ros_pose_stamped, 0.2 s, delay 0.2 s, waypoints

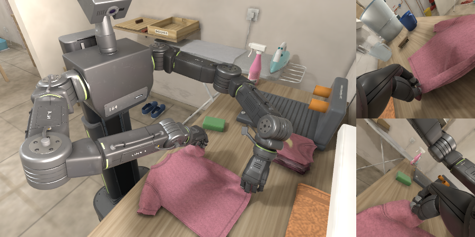R 412 83 91, 0 25 -97, -3 97 25, 0, tips 13 41 101, 18 46 105, 3 47 104, -11 43 103, -23 45 92. L 629 82 66, -2 12 -99, -17 98 13, 0, tips 14 -37 103, 18 -48 106, 3 -44 105, -11 -40 102, -23 -41 92. Base. Camera 769 -354 647, -56 55 -62, 70 71 0
right_pose: {position: {x: 0.4117, y: 0.0832, z: 0.0908}, orientation: {x: 0.014, y: -0.992, z: -0.127, w: 0.000}}
right_gripper: {position: 0.0000}
right_thumb: {thumb_x: 0.0126, thumb_y: 0.0407, thumb_z: 0.1010}
right_index: {index_x: 0.0178, index_y: 0.0461, index_z: 0.1048}
right_middle: {middle_x: 0.0030, middle_y: 0.0467, middle_z: 0.1040}
right_ring: {ring_x: -0.0107, ring_y: 0.0433, ring_z: 0.1025}
right_little: {little_x: -0.0230, little_y: 0.0446, little_z: 0.0920}
left_pose: {position: {x: 0.6287, y: 0.0823, z: 0.0665}, orientation: {x: 0.087, y: -0.994, z: -0.063, w: 0.005}}
left_gripper: {position: 0.0000}
left_thumb: {thumb_x: 0.0140, thumb_y: -0.0367, thumb_z: 0.1029}
left_index: {index_x: 0.0177, index_y: -0.0485, index_z: 0.1062}
left_middle: {middle_x: 0.0032, middle_y: -0.0441, middle_z: 0.1045}
left_ring: {ring_x: -0.0108, ring_y: -0.0403, ring_z: 0.1023}
left_little: {little_x: -0.0231, little_y: -0.0415, little_z: 0.0918}
base: {forward: 0.0000, left: 0.0000, turn_left: 0.000}

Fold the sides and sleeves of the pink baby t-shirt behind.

right_pose: {position: {x: 0.4124, y: 0.0624, z: 0.0974}, orientation: {x: 0.018, y: -0.989, z: -0.147, w: 0.002}}
right_gripper: {position: 0.0005}
right_thumb: {thumb_x: 0.0143, thumb_y: 0.0459, thumb_z: 0.0984}
right_index: {index_x: 0.0174, index_y: 0.0413, index_z: 0.1025}
right_middle: {middle_x: 0.0035, middle_y: 0.0448, middle_z: 0.1029}
right_ring: {ring_x: -0.0107, ring_y: 0.0432, ring_z: 0.1025}
right_little: {little_x: -0.0229, little_y: 0.0456, little_z: 0.0920}
left_pose: {position: {x: 0.6295, y: 0.0817, z: 0.0747}, orientation: {x: 0.088, y: -0.994, z: -0.058, w: 0.003}}
left_thumb: {thumb_x: 0.0150, thumb_y: -0.0492, thumb_z: 0.0975}
left_index: {index_x: 0.0170, index_y: -0.0359, index_z: 0.1011}
left_middle: {middle_x: 0.0038, middle_y: -0.0405, middle_z: 0.1023}
left_ring: {ring_x: -0.0108, ring_y: -0.0411, ring_z: 0.1023}
left_little: {little_x: -0.0230, little_y: -0.0415, little_z: 0.0918}
